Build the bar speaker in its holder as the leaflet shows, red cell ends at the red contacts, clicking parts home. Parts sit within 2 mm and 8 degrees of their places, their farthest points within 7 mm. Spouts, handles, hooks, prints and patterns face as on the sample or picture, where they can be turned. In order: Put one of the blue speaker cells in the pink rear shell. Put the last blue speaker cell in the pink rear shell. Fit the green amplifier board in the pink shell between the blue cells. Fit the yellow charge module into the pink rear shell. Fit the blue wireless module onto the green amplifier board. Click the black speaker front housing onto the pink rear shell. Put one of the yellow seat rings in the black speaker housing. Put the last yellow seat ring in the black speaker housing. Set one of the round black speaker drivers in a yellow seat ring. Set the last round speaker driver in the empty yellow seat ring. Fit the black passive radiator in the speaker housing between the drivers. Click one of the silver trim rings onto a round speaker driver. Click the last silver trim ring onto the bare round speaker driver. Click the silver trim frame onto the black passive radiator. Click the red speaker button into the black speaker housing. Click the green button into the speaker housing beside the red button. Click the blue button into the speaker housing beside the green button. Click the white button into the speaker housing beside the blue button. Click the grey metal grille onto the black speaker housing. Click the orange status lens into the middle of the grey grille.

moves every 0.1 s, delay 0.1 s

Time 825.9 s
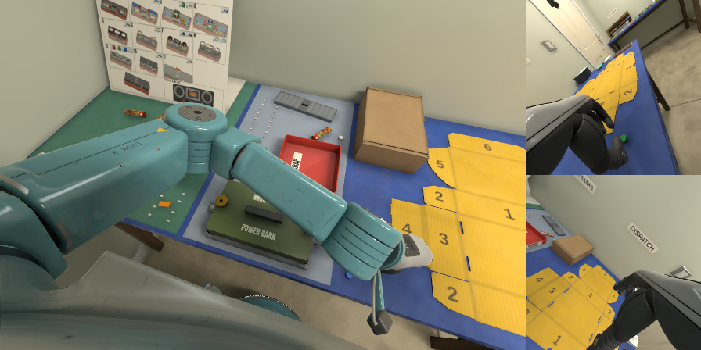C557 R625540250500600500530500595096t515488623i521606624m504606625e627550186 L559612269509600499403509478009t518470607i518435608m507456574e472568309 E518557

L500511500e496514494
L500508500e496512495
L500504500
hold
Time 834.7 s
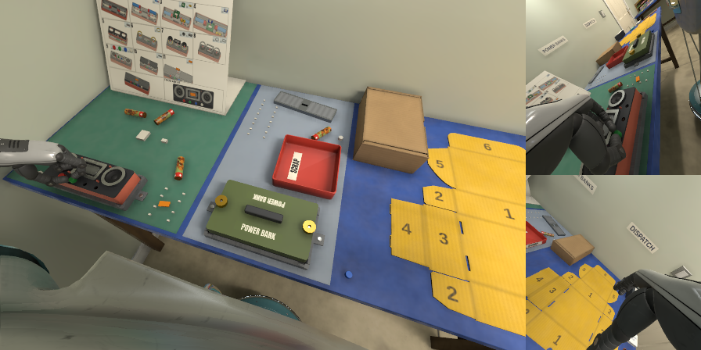C557 R625540250500600500530500595096t515488623i521606624m504606625e627550186 L392606313509600503412509453001t517466606i518444608m507455564e367532239 E518557

L500513500499500501500
L501514500
L501514500499501501500
hold
hold
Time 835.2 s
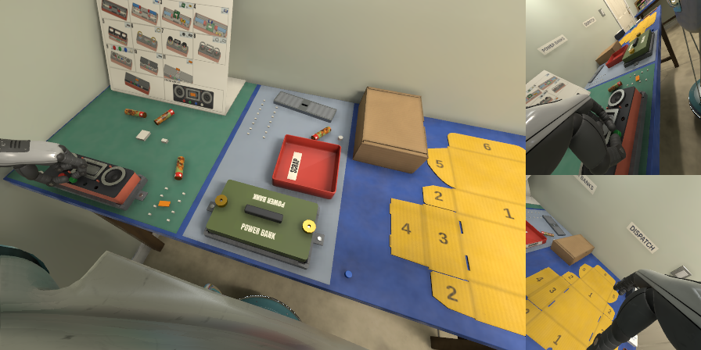C557 R625540250500600500530500595096t515488623i521606624m504606625e627550187 L392606313508600503412509453001t517466605i519443608m507455563e367532240 E518557

L500506500500500500500t501489495i502512494
L499500499t500500501i500501500
L500499499t500501500i500499500
L500498499t500502500i499498500
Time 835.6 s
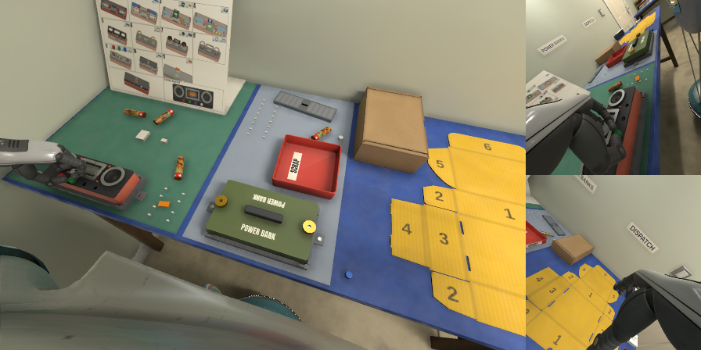C557 R625540250500600500530500595096t515488623i521606624m504606625e627550186 L392606313508600503412508453001t518466606i520444608m507455563e367532238 E518557

L500494499t500503501i499497500
L500489500t499506500i498492500m500501503
L500486500t500504500m500501507
L500486500t500502500m500501509
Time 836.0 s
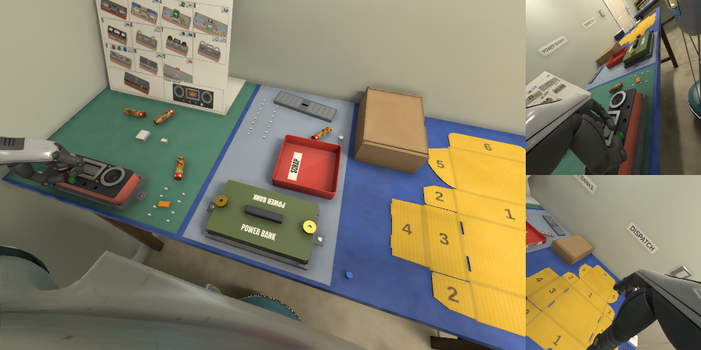C557 R625540250500600500530500595096t515488623i521606624m504606625e627550186 L392603312508600503412508453006t517469607i518440608m507456563e367531237 E518557

L500491500
Lm499500505
L500500500500499499500
hold
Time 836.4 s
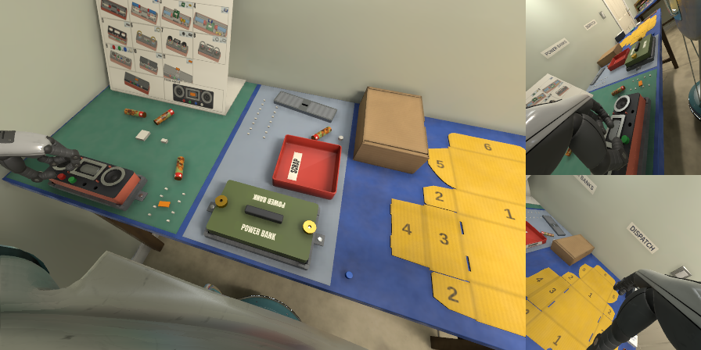C557 R625540250500600500530500595096t515488623i521606624m504606625e627550186 L392599312508600503412508453010t517471607i517435608m507457572e367530236 E518557

hold
L509495501500502500500t500499500i500501500
L519490501500504500500
L534491498500508501500
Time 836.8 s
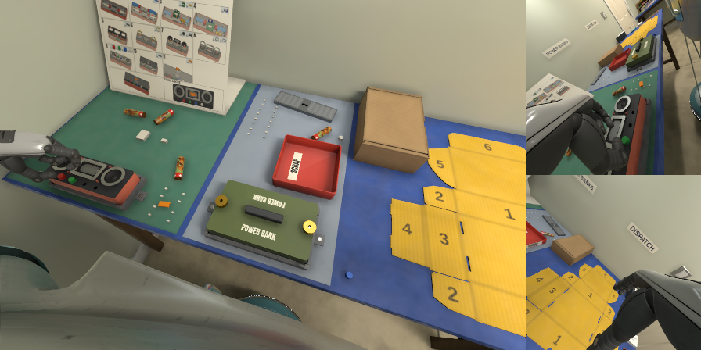C557 R625540250500600500530500595096t515488623i521606624m504606625e627550186 L393599313509600503412509453010t517471607i517435608m506457574e367530236 E518557

L545495494500511501500
L553498492500513500500
L556500492500514499500
L557500492499514499500
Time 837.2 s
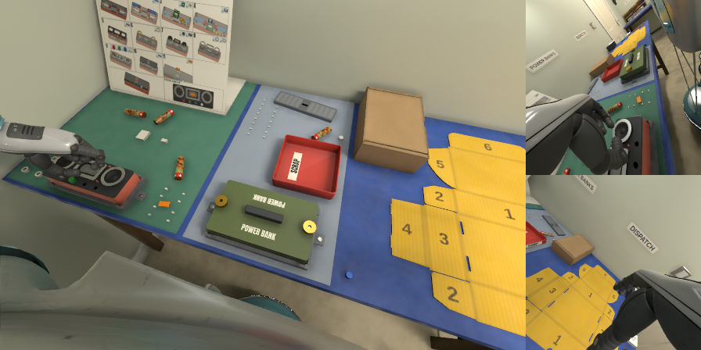C557 R625540250500600500530500595096t515488623i521606624m504606625e627550186 L411596311508600502406508466009t517471606i517435608m506457574e367529240 E518557

L557500492499514500500
L557500491500514500500
L557500490500514499500
L556500489500513499500
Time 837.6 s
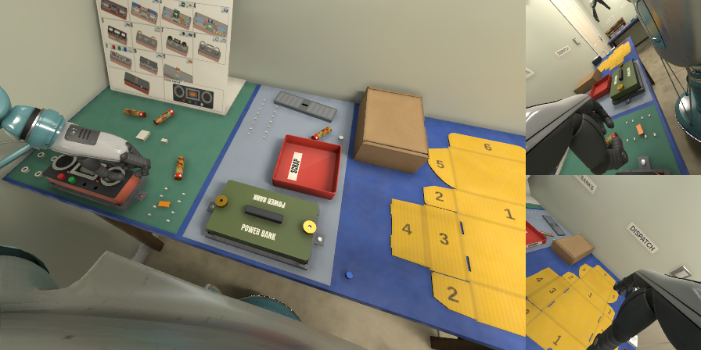C557 R625540250500600500530500595096t515488623i521606624m504606625e627550186 L435596307508600499401508486009t517470606i517435608m506457574e367530253 E518557

L556500488500513500500
L556499487500514500500
L555500486500514499500
L555500484500514499500
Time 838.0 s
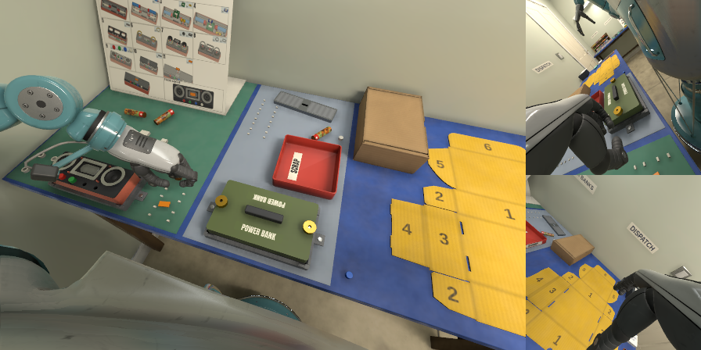C557 R625540250500600500530500595096t515488623i521606624m504606625e627550186 L459596303507600497400508506009t517470606i517435608m506457574e371537273 E518557

L555500482500514500500e536519556
L554500481500514500500e544516555
L554500481499514499500e550514551
L554500479499513499500
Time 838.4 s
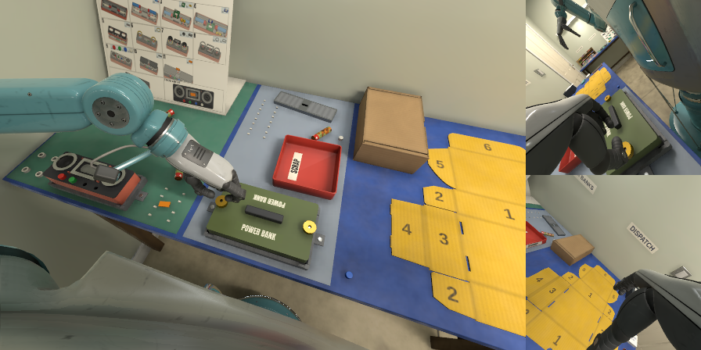C557 R625540250500600500530500595096t515488623i521606624m504606625e627550186 L482596296507600496404508526009t517470606i517435608m506457574e386545297 E518557

L553499477500513500500
L552499476500514500500
L552500475500514499500
L552500475500514499500
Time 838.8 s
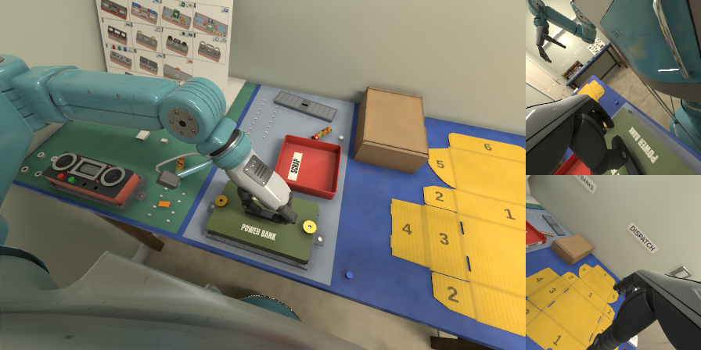C557 R625540250500600500530500595096t515488623i521606624m504606625e627550186 L504596287505600494411508545009t517470606i517435608m506457574e411551314 E518557

L552500474500514499500e568504513
L551500475500513499500e567503506
L549502475499513499500e563504500
L543508478499512499500
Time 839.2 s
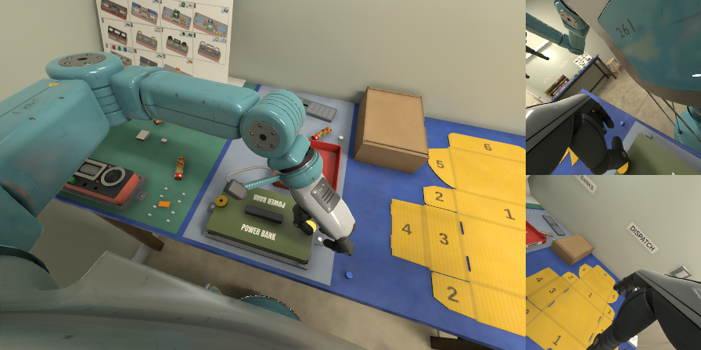C557 R625540250500600500530500595096t515488623i521606624m504606625e627550186 L526596276504600493422508562009t517470606i517435608m506457574e439553321 E518557

L534514482500510500500
L521520487500506500500
L511523492
L504520497
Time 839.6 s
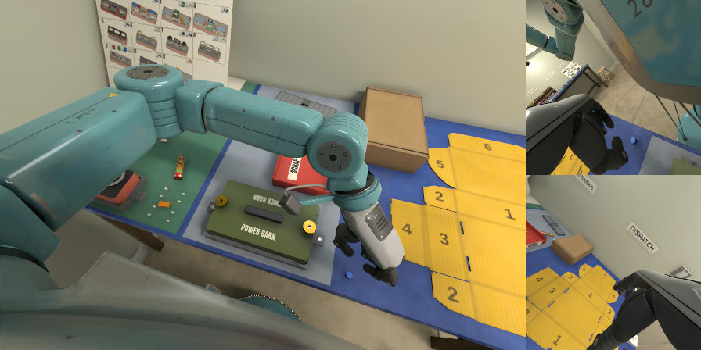C557 R625540250500600500530500595096t515488623i521606624m504606625e627550186 L541601268503600491432508572009t517470606i517435608m506457574e458557318 E518557

L501515499
L500508499
hold
hold
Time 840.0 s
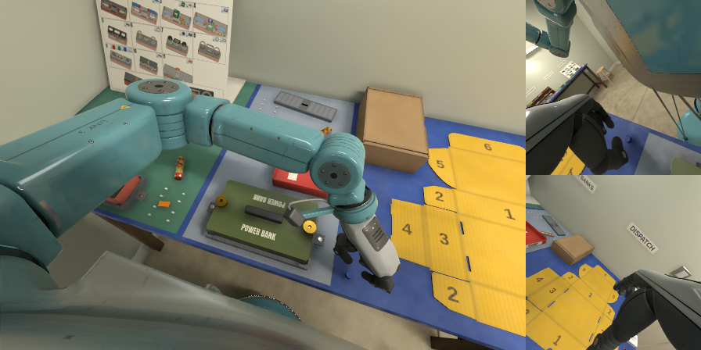C557 R625540250500600500530500595096t515488623i521606624m504606625e627550186 L542608267503600491432509572009t517470606i517435608m506457574e459561316 E518557

hold
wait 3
L500504499
L500509497
L500513496
